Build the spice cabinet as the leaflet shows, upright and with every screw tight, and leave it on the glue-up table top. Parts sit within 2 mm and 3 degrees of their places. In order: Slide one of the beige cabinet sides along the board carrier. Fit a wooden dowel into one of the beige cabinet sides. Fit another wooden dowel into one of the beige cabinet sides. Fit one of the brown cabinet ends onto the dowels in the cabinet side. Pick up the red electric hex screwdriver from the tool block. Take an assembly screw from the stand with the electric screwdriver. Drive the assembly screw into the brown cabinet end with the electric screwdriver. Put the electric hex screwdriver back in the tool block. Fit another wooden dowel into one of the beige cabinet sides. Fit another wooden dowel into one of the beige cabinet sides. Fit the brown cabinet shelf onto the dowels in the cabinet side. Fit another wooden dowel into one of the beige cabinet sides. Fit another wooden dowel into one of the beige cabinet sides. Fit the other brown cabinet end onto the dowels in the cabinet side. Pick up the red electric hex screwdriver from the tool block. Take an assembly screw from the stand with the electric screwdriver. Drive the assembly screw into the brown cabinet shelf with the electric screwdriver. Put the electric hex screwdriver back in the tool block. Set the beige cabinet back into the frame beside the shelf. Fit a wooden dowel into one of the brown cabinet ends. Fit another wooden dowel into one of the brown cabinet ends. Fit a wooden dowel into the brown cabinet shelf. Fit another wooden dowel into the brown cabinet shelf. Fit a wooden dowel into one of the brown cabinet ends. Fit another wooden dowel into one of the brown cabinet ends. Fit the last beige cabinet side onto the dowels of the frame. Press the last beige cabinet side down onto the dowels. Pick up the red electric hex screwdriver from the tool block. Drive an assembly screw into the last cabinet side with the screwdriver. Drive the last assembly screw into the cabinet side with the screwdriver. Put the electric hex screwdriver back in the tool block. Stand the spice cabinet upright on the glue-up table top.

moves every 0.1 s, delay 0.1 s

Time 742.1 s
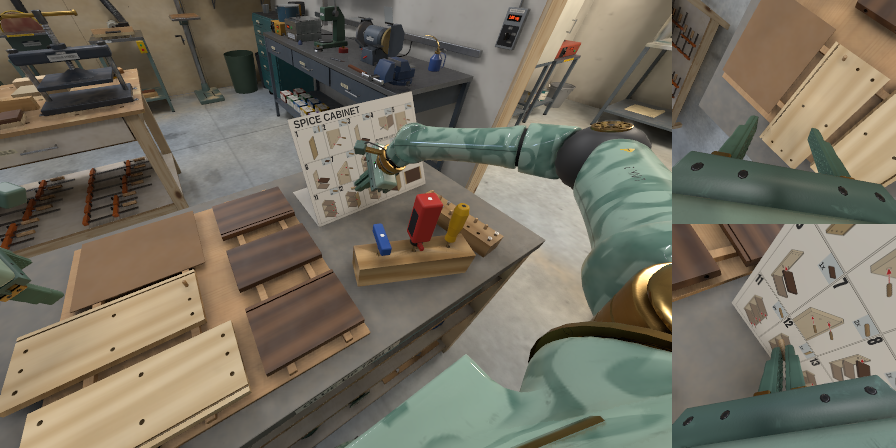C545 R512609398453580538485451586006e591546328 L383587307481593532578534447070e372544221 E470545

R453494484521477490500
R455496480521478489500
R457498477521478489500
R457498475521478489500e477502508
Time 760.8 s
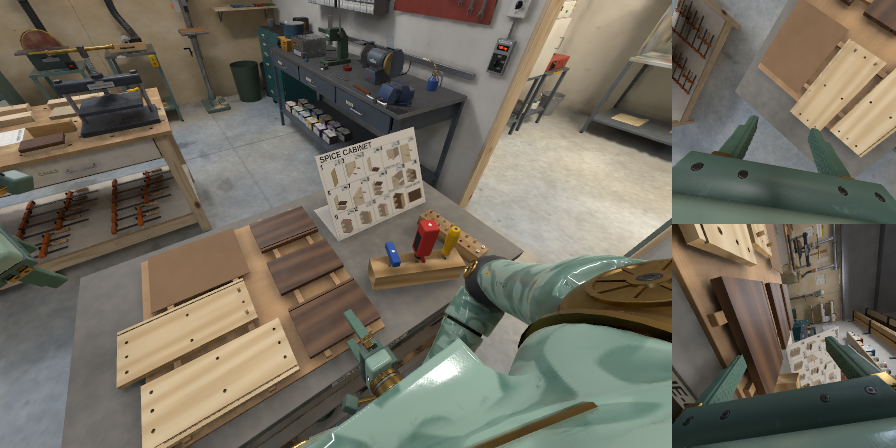C545 R507651315452517586492401515110e570597312 L379588315481593532578534447070e373547227 E470545

R500505500
R500506500
R500506500
R500505500499499501500
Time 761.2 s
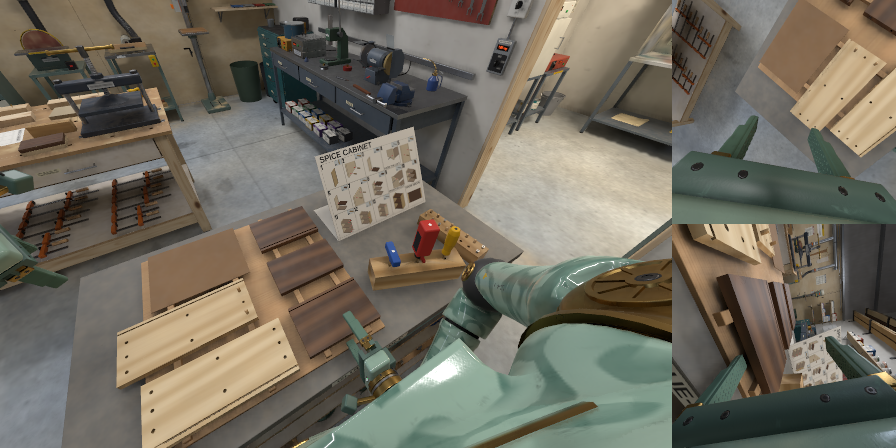C545 R507653315452517586492401515110e569597311 L379588315481593532578534447070e373547227 E470545

R500500500500500500500
hold
hold
hold
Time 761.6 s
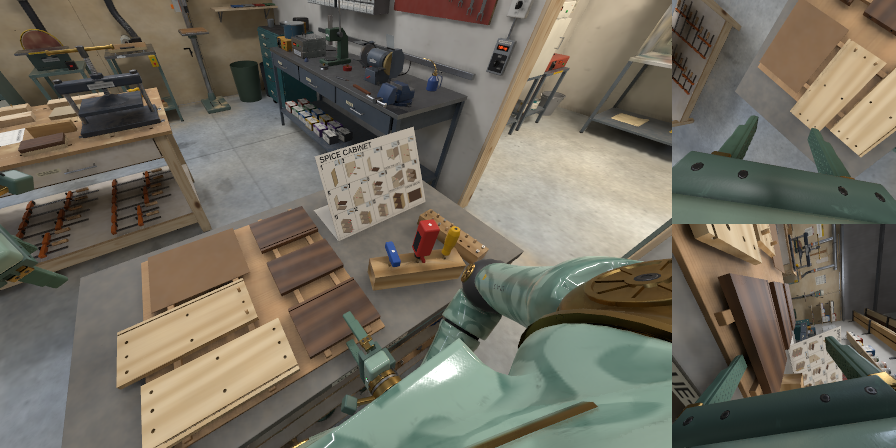C545 R507653315452517586492401514110e569598311 L379588315481593532578534447070e373547227 E470545

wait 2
R497500505
R494500511
R492500514
R493500512500500500469
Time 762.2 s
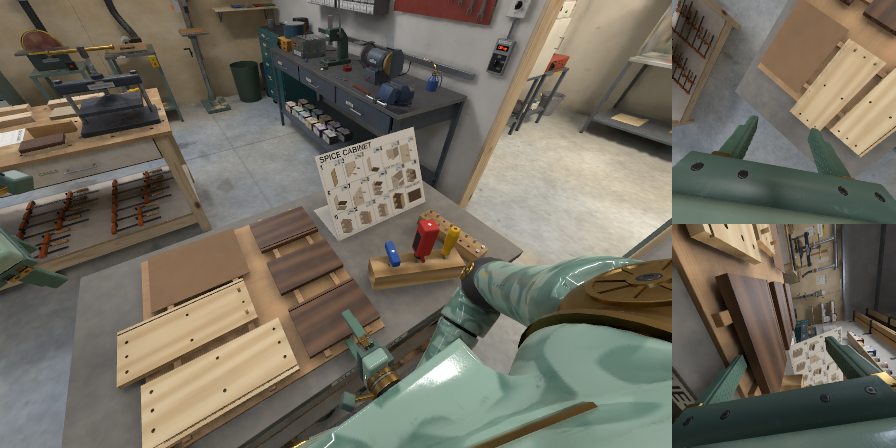C545 R505654318452517586492401515110e568597312 L379588315481593532578534447070e373547228 E470545

R496501508498500499500
R498502504497500498460
R500502500496500498468
R501502499495500498460
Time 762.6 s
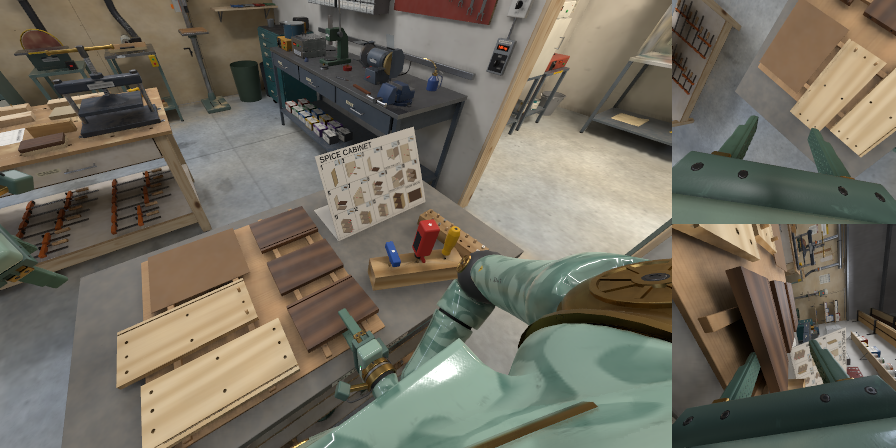C545 R504654320453521586489402518053e567595314 L379588315481593532578534447070e373547227 E470545

R501502498495500497469
R501502499496500497472
hold
R500501500499500499500
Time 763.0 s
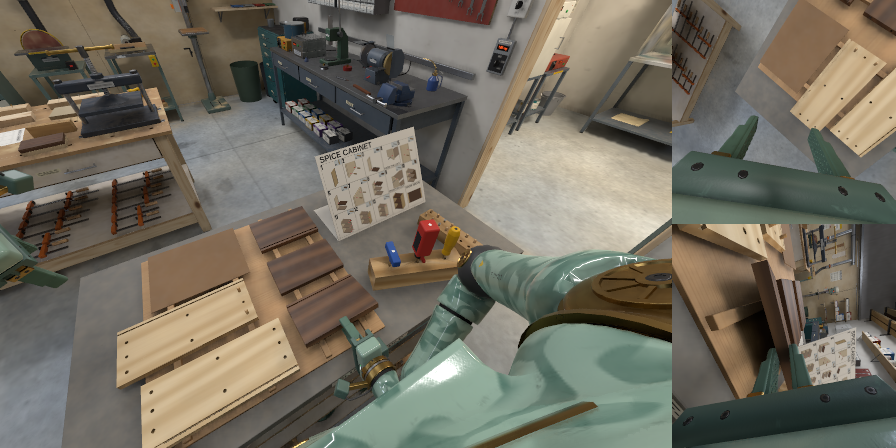C545 R504655320453527584486404524016e567594316 L379588315481593532578534447070e373547227 E470545

hold
R500500500
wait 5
R500493500e499496504
R499486500e501493506
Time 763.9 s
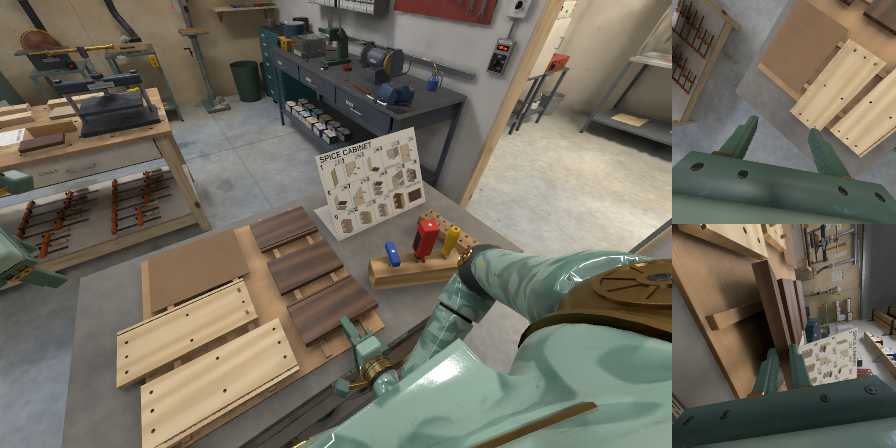C545 R504655320453528584486404525016e567593317 L379588315481593532578534447070e373547227 E470545

R494474501503500498500e502491508
R488467501506499494500e498492508
R476468503512497487500
R464473506518495480500
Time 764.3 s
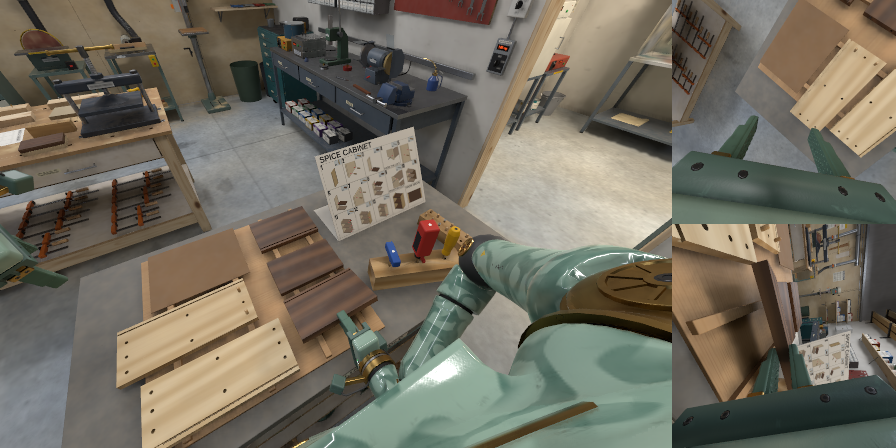C545 R501644321455529585478405520016e565590320 L379588315481593532578534447070e373547227 E470545

R458477506520494477500
R457478506520494477500e460498505 L501500500500499500500
R458478506520494477500e459494506 L509501504499495498500
R458477505520494477500e459491505 L519502509498490495500
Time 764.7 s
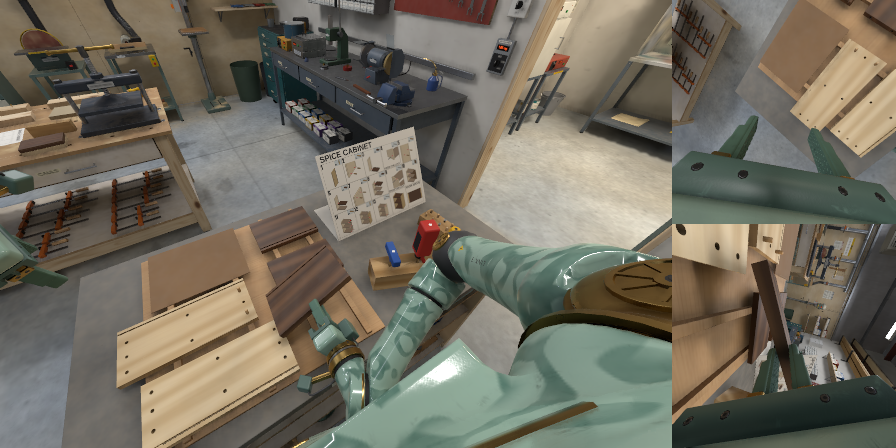C545 R486636323456521588449414495016e554590321 L379588315481593532578534448070e373547227 E470545

R458477506520494476500 L531504516497483493500
R458478506520494476500 L539505521497478491485
R459479506519494477500 L543506522497475490500
R458481505520494476500 L544505522496474490500
